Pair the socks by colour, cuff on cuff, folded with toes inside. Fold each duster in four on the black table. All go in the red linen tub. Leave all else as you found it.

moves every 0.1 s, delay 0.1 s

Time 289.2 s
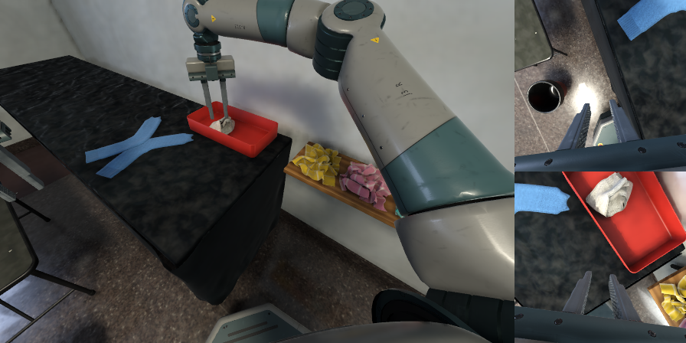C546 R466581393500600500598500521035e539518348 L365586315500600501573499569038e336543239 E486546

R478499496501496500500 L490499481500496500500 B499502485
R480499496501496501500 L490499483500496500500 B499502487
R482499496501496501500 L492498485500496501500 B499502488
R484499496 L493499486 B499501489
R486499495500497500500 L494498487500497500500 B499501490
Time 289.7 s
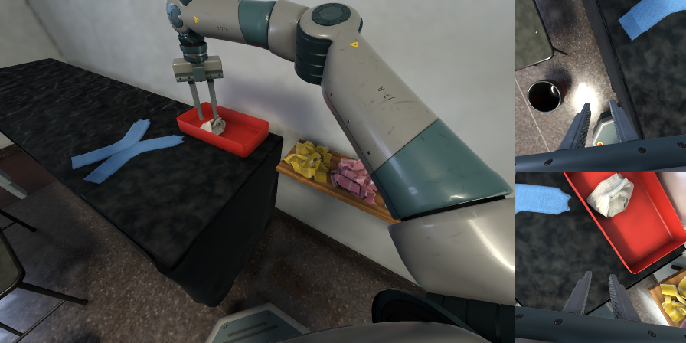C546 R459581392500600500597500526035e531519346 L361586309501600500569499572038e335544232 E486546

R489499497 L496499489 B499501492
R491500497500498500500 L496499491499498500500 B499501494
R492499497 L497499493 B500501496
L499499495 B500501497
L500499497500499500500
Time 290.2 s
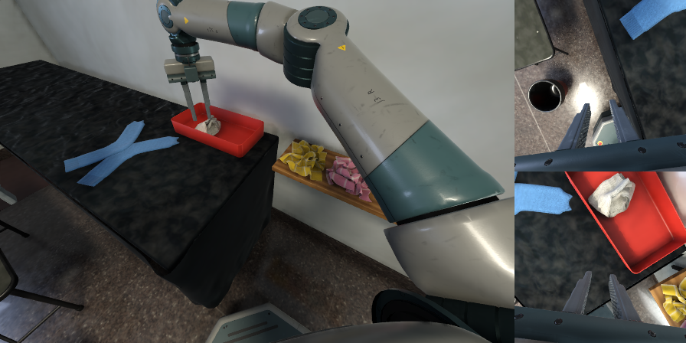C546 R453581391500600500596500529035e525520345 L359586305500600500567500574038e334544228 E486546

R500499499
L501498498
hold
hold
hold
E501500
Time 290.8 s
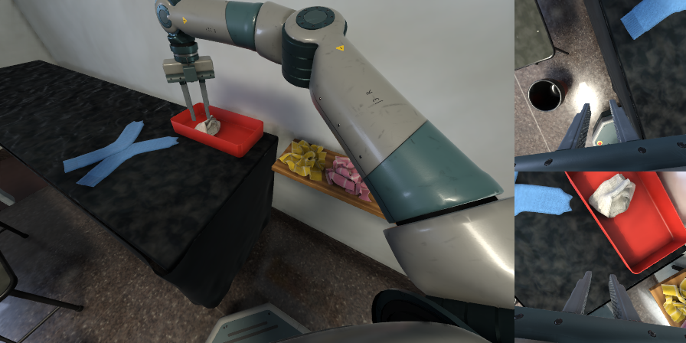C546 R453581391500600500596500529035e524520344 L359586305500600500566500575038e334544228 E486546

E515499
E542495
E576491
E604488
E616486
E607487
